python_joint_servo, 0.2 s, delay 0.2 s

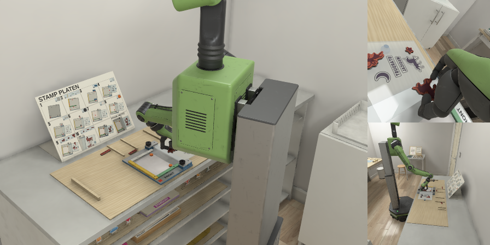R joints 26 26 47 -107 143, 387 -468 52, -1 -3 -100, -95 -32 2, 20, tips 17 22 107, 17 70 108, 6 43 68, -10 41 60. Torso joints 853. Base. Camera -313 928 1067, 37 -79 -49, -90 -43 2
arm.servo_j([0.454, 0.456, 0.823, -1.869, 2.498])
arm.gripper.move(0.020)
arm.move_thumb(0.017, 0.022, 0.107)
arm.move_index(0.017, 0.070, 0.108)
arm.move_middle(0.006, 0.043, 0.068)
arm.move_ring(-0.010, 0.041, 0.060)
torso.move(0.853)
base.move(0.000, 0.000, 0.000)

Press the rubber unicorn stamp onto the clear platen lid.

arm.servo_j([0.452, 0.455, 0.826, -1.870, 2.500])
arm.gripper.move(0.017)
arm.move_thumb(0.017, 0.024, 0.106)
arm.move_index(0.018, 0.067, 0.106)
base.move(0.000, 0.000, -0.100)
